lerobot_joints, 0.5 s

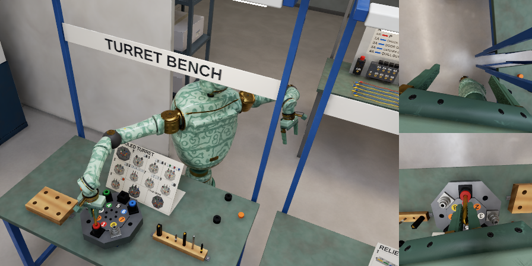R joints 95 94 -90 62 125 -110 46, 285 -734 226, 0 -1 -100, -68 -73 1, 11. L joints 73 86 -45 139 133 -125 111, 338 368 330, 31 11 -94, 30 -95 -1, 110. Torso joints 401. Base. Camera 1318 -885 1511, -65 43 -63, 50 86 7
{"right_j1.pos": 94.6, "right_j2.pos": 93.9, "right_j3.pos": -89.6, "right_j4.pos": 62.2, "right_j5.pos": 124.5, "right_j6.pos": -109.8, "right_j7.pos": 46.5, "right_grip.pos": 10, "left_j1.pos": 73.4, "left_j2.pos": 86.4, "left_j3.pos": -45.1, "left_j4.pos": 138.8, "left_j5.pos": 133.0, "left_j6.pos": -125.1, "left_j7.pos": 111.3, "left_grip.pos": 100, "t1.pos": 400.9, "forward.pos": 0.0, "left.pos": 0.0, "turn_left.pos": 0.0}

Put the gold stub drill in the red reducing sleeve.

{"right_j1.pos": 91.6, "right_j2.pos": 93.5, "right_j3.pos": -92.6, "right_j4.pos": 61.6, "right_j5.pos": 124.2, "right_j6.pos": -102.6, "right_j7.pos": 42.8, "right_grip.pos": 0, "left_j1.pos": 73.4, "left_j2.pos": 86.4, "left_j3.pos": -45.1, "left_j4.pos": 138.8, "left_j5.pos": 133.0, "left_j6.pos": -125.1, "left_j7.pos": 111.3, "left_grip.pos": 100, "t1.pos": 400.9, "forward.pos": 0.2, "left.pos": -0.1, "turn_left.pos": 0.0}
